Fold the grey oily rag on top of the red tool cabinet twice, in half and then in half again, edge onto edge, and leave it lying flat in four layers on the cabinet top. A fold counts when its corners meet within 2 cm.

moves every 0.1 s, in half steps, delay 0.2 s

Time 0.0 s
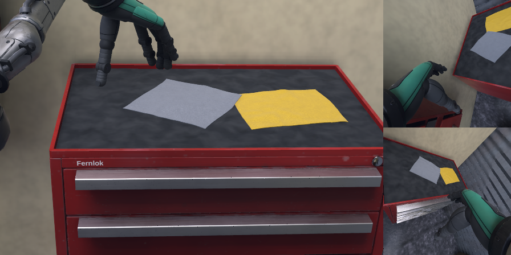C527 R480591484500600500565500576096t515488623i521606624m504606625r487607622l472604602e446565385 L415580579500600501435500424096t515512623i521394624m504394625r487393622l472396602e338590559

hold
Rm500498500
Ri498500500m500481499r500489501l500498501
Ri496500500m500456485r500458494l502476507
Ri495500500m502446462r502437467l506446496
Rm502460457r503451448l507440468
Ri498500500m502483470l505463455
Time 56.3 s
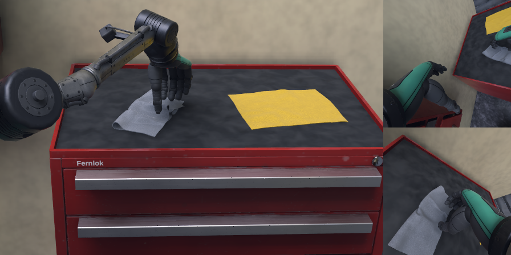C527 R491638558500600502520498598050t515514625i521580625m504579625r488579622l472582609e442599464 L416580579500600501435500424096t515512623i521394624m504394625r487393622l472396602e338590559

R500504498502468500500
R500504500502480500500
hold
R500498500500498500500
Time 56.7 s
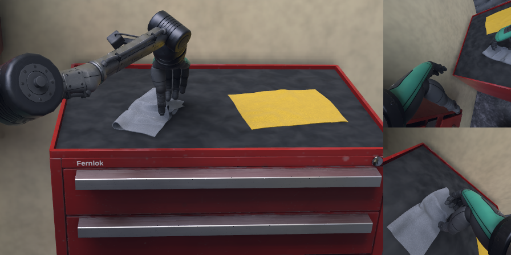C527 R491639558500600503497497600050t515514625i521580625m504579625r488579622l472582609e442595468 L415580579500600501435500424096t515512623i521394624m504394625r487393622l472396602e338590559

hold
R500498498500500500500
R498502500500502494500
R496506500503504486500
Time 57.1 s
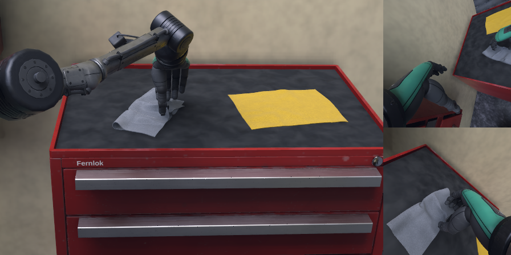C527 R491639558500600504495496600050t515514625i521580625m504579625r488579622l472582609e442593469 L415580579500600501435500424096t515512623i521394624m504394625r487393622l472396602e338590559

R494510500505504478500
R492512500505504476500
R492508502503504480500
R496504502503502490500
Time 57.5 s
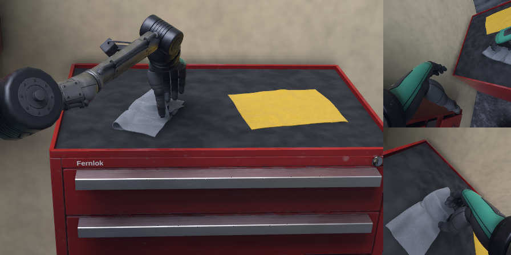C527 R491640558508600505497495600050t515514625i521580625m504579625r488579622l472582609e442599464 L416580580500600501435500424096t515512623i521394624m504394625r487393622l472396602e338590559

hold
hold
hold
hold
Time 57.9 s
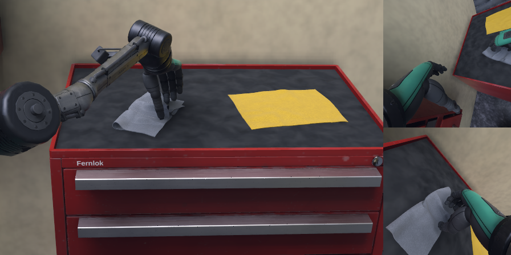C527 R490641558517598507498494600050t515514625i521580625m504579625r488579622l472582609e441603461 L415580580500600501435500424096t515512623i521394624m504394625r487393622l472396602e338590559

R498500500
R498504500
R500506500
R500506498
R500508498
hold
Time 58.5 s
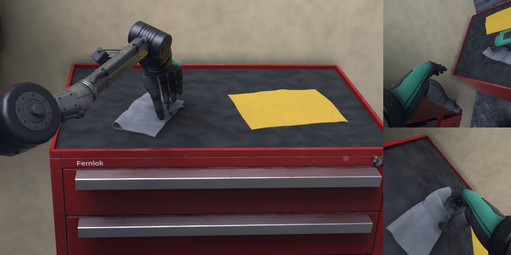C527 R490641558517598507498494600050t515514625i521580625m504579625r488579622l472582609e441604461 L415580579500600501435500424096t515512623i521394624m504394625r487393622l472396602e338590559

hold
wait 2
R500508500498500500500t501499500
R500508500496500500500
hold
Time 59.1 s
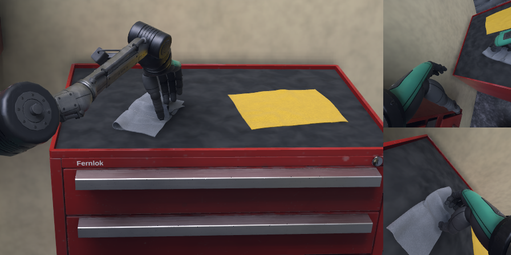C527 R490642558517598506498494600050t515515624i521580625m504579625r488579622l472582609e441604461 L415580579500600501435500424096t515512623i521394624m504394625r487393622l472396602e338590559

hold
Rt501499500
R502506500498498502500
R502508500496498502500t501496500i500502500m500503500r500503500l500503500
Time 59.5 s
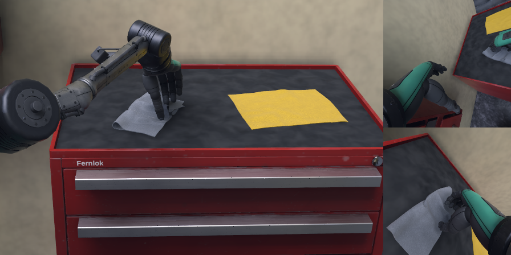C527 R490642558518598505498496600050t515514624i521580625m504579625r488579622l472582609e441603462 L415580579500600501435500424096t515512623i521394624m504394625r487393622l472396602e338590559

R500508504t501494500i500504500m500504500r500505500l500504500
R500508506498500500500i500502500m500503500r500503500l500502500
R500506508t501490500i500506500m500506500r500506500l501503500
R502506508t501494500i500502500m500502500r500502500l500502500
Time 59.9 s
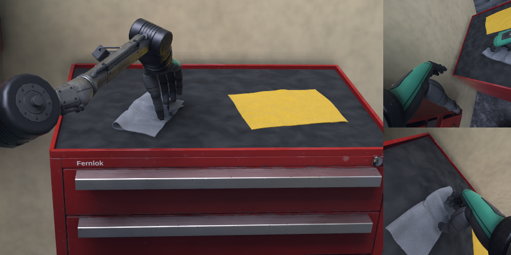C527 R490642559517598503497498600055t515512624i521582625m504582625r488583622l472585609e441601463 L415580579500600501435500424096t515512623i521394624m504394625r487393622l472396602e338590559

R502508508t501489500i500507500m500506500r500506500l500504500
R500508508t501489500i500506500m500506500r500506500l500504499
Ri500506500l500504499
Rl500503499
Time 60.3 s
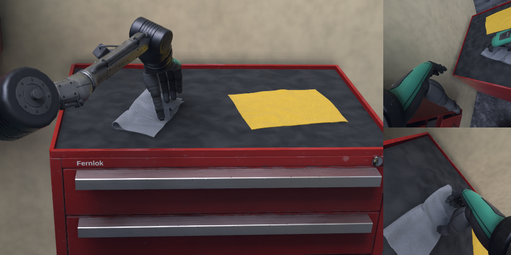C527 R490642561517598502497498600070t515503624i521588626m504587625r488588622l472589609e440600466 L415580579500600501435500424096t515512623i521394624m504394625r487393622l472396602e338590559

Rt502498500l500502499
Rt501503500i500499500m500499500r500496500l500497501
Rt501509501i500496500m500497500r500493500l500495501
R500492500t501510501
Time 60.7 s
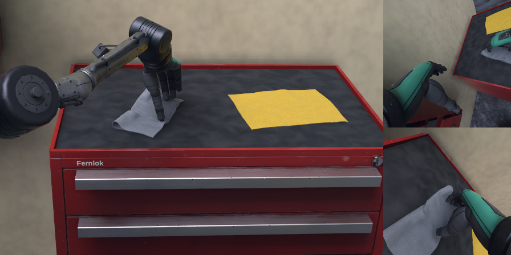C527 R490642562517598502497498600078t514498624i521590626m504591625r488592622l472592608e440599467 L415580579500600501435500424096t515512623i521394624m504394625r487393622l472396602e338590559

R502480500t501510501i500496500m500497500r500496500l500499499
R500468498500504502500t501508500i500496500m500497500r500497500l499500499
R496462492500510506500t500505500i500496500m500496500r500497500l499500499
R493462488499518510500t500497499i500499500m500498500l499505498
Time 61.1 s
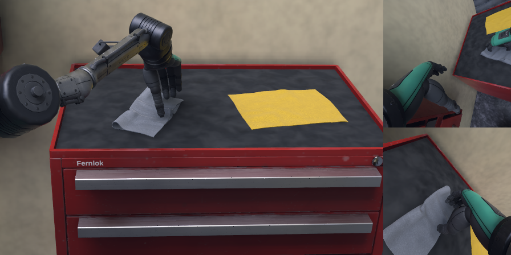C527 R490640561517599502497498600064t515508625i521586626m504588625r488585622l473583611e440599467 L416580579500600501435500424096t515512623i521394624m504394625r487393622l472396602e338590559

R495478490500516508500t500501499i500496500m500495500r500497500l499504498
Rt500503500m500495500l499504498
R500500500500502502500t500505500m500495500l499503498
Rt500504500i500498500m500499500l499500498
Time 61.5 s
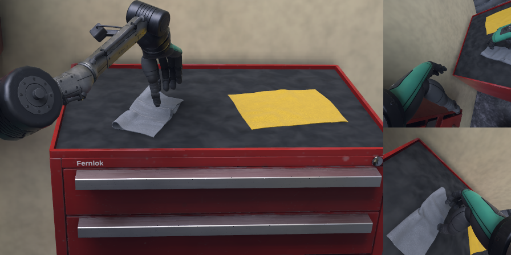C527 R489634560512599501507499600059t515509624i521583626m504584625r488582622l473583611e442599465 L415580579500600501435500424096t515512623i521394624m504394625r487393622l472396602e338590559

Rt499500500i500499500m500499500l499501498
Rt500501500l500498499
R496494496500508504500l500500499
R489482483501530516500
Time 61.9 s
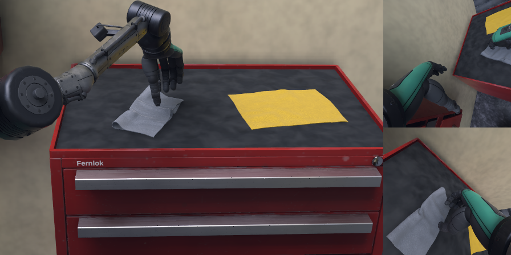C527 R489634560511599500508499600051t515513624i521579626m504580625r488580622l473582610e442599465 L416580580500600501435500424096t515512623i521394624m504394625r487393622l472396602e338590559

R485474477503544522500
R489480481501534516500
hold
R500498498500502502500
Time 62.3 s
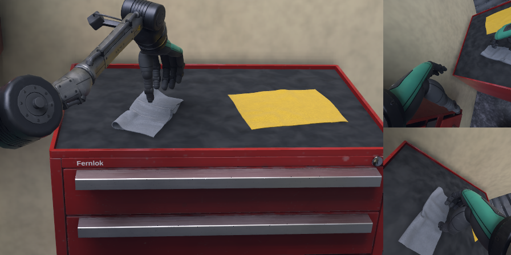C527 R487631557501600500528499596050t515514624i521579626m504580625r488580622l473582609e442601462 L416580579500600501435500424096t515512623i521394624m504394625r487393622l472396602e338590559

hold
R500500500
R498518502
R496542504
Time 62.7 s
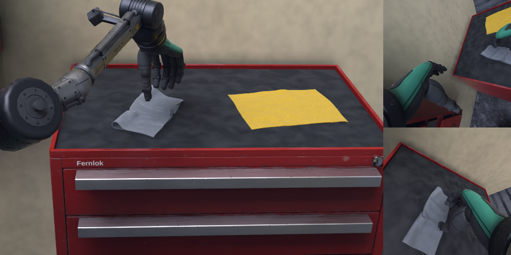C527 R486630556500600500530500595050t515514624i521579626m504580625r488580622l473582609e442602461 L415580580500600501435500424096t515512623i521394624m504394625r487393622l472396602e338590559

R496556504
R498550504
R498530504
hold
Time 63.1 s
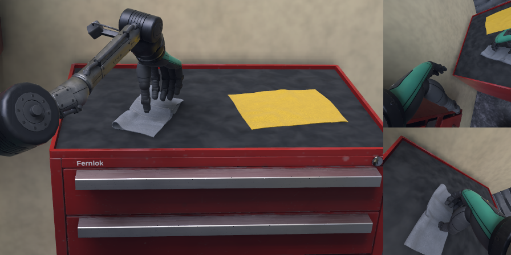C527 R486638557500600500530500595050t515514624i521579626m504580625r488580622l473582609e441604461 L415580579500600501435500424096t515512623i521394624m504394625r487393622l472396602e338590559

hold
hold
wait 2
R500502500
R500504500
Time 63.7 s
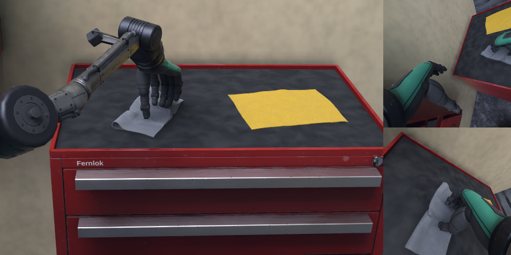C527 R486641557500600500530500595050t515514624i521579626m504580625r488580622l473582609e440605461 L415580579500600501435500424096t515512623i521394624m504394625r487393622l472396602e338590559

R500508500
R500508500
R500508500
R500508498
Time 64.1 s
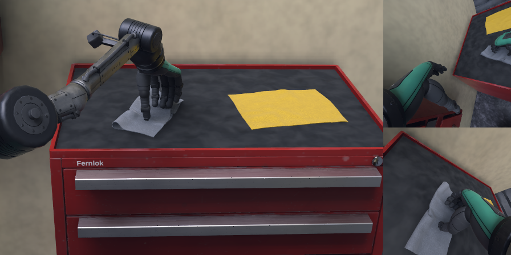C527 R486642557500600500530500595050t515514624i521579626m504579625r488580622l473582609e440605461 L415580579500600501435500424096t515512623i521394624m504394625r487393622l472396602e338590559

hold
hold
R500508500
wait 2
Rt500501500i500499500m501499500r500498500l500498500
Rt500505500i500495500m500495500r500495500l500494500
Rr500495500
R500510498i500495500m500495500r500494499l500494500
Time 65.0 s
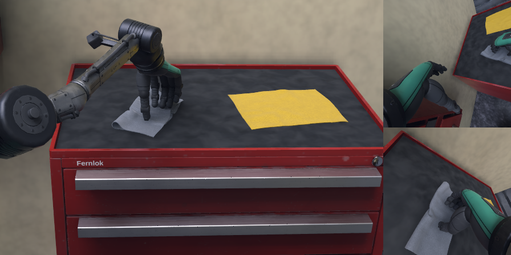C527 R486642557500600500530500595050t515514624i521579626m504579625r488580622l473582609e440605462 L415580579500600501435500424096t515512623i521394624m504394625r487393622l472396602e338590559

Rt500505500i500494500m500495500r500494499l500494500
Ri500494500m500495500r500495500l500495500
Rt501505500i500494500m500495500r500496500l500495500
R502508500t501505500i500494500m500495500r500495500l500495500
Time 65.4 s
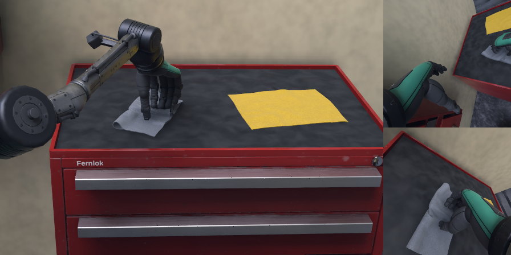C527 R486642557500600500530500595041t514517624i521573626m504573625r488572621l472573609e440605462 L415579579500600501435500424096t515512623i521394624m504394625r487393622l472396602e338590559

Rt501505500i500494500m500495500r500495500l500495500
Rt500506500i500494500m500495500r500495500l500495500
R500510498t500506500i500494500m500495500r500495500l500495500
Rt500506500i500494500m500495500r500495500l500495500
